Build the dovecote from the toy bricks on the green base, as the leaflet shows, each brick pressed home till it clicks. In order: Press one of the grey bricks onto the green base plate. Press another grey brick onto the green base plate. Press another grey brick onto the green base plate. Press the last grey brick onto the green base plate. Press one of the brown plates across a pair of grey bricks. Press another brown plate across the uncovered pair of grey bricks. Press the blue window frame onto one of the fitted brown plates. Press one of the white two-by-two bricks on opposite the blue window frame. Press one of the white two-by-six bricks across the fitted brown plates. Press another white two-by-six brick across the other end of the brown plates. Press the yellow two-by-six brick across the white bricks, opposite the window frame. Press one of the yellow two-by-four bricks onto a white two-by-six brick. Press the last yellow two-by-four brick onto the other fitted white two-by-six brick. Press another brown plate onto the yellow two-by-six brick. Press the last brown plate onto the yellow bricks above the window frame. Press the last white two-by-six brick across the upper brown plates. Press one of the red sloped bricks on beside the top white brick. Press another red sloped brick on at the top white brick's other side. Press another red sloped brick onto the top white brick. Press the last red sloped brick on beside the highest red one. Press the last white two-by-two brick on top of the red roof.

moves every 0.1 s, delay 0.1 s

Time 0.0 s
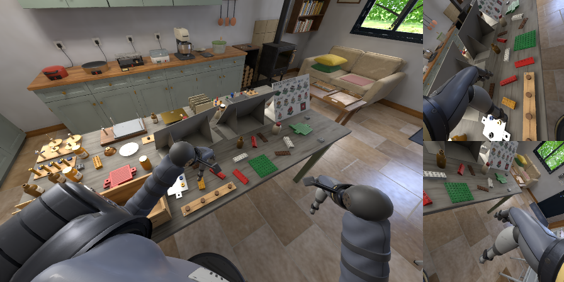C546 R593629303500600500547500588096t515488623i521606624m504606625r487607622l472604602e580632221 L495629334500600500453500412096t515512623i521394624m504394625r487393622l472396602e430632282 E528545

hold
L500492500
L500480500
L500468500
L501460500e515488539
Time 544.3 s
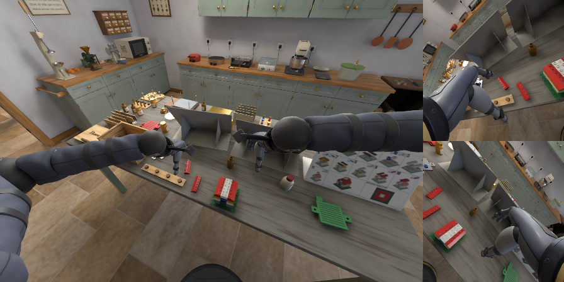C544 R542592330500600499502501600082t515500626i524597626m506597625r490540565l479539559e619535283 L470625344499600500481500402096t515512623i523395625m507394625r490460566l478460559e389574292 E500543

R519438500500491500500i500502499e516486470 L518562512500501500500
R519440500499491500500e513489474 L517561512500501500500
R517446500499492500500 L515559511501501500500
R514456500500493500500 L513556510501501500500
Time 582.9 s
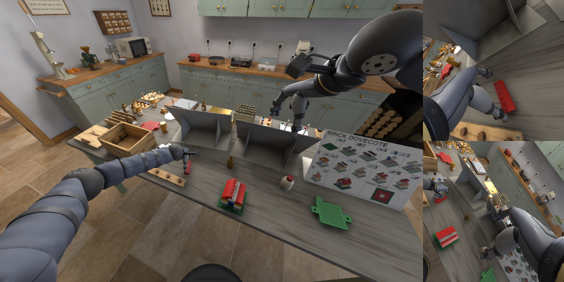C544 R551560330500600499486501599089t515495624i524599625m506599625r490540566l478539560e625529270 L463667379500600499499499400096t515512623i524394624m507393625r490460566l478461559e411592299 E500543

hold
R494516500500494500500t500504500i500496500m500496500 L500510499
R488533501500487501500t500512500i500488500m500488500 L501520499501500499500
R484546501501483501500i500488500e505519503 L501523499
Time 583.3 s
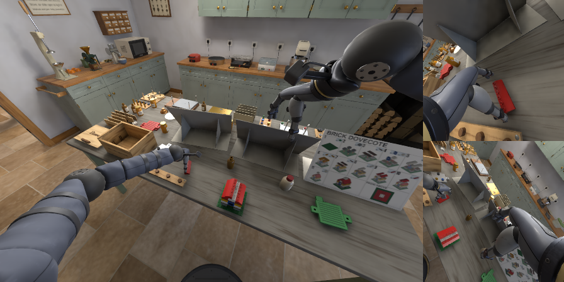C544 R550565330500600499480501598084t515497625i524596625m506597625r490540566l478539560e626530271 L463670379500600499499499400096t515512623i524394624m507393625r490460566l478461559e411593299 E500543

R482551501501481502500t500511500i500488500m500488500e504520504 L501519500t500496501i500504501m499506500
R480554500501479502500t500511500i500488500m500488500e503521506 L501512499501499500500t500495501i500505501
R480555500502479502500t500511500i500488500m500488500e500523509 Li500505501m500506501
R480556500502479502500t500510500i500488500m500488500e500523510 L500501500500500500500t500495501i500506501m500506501
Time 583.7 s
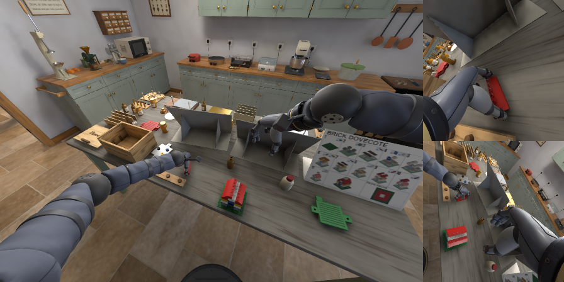C544 R541589331498600500450499586048t515514625i524577625m506578626r490540566l478539560e627541274 L464676379500600500500500400095t515509624i523398625m506399625r490460566l478461559e414597298 E500543

R480556500502479503500t500510500i500490500m500489500e497523512 Lt500491502i500504501m500505501
R481556501502479502500t500510500i500495500m500494500e495522514 Lt500476503i500510502m500511500r500499498l501499498
R482557501502479502500t500499500m500499500e492524516 Lt501461502i499516503m500517500r500500497
R482557501503479502500t501508498i500494499m500494498r500500499l501500499e489523518 Lt501458500i499519502m500519499l501499497
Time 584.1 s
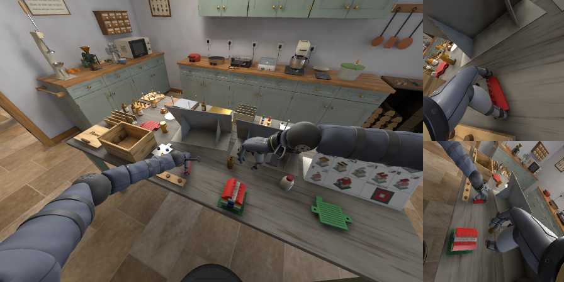C544 R532613331495600501426495567029t515524625i524568626m506569626r490540566l478539560e624550281 L464676379500600500500500400091t515506624i524400626m506400625r490460564l479461558e414597298 E500543

R483557501503479502500t500503500i500498500m500498500r500499500l501500500e487522519 Li499520502m500520499r500500497
R485554501503480502500t501509498i500497499m500496499r500500499l500500499e485520519 Lt502461500r500500497l500500498
R488549501503483502500t500500501i500502501m500501501r500500501l500500501 L500498500m499521499r500500497l500500498
R493540501502488501500i500502500m500501500 L500485500r500500497l500500498
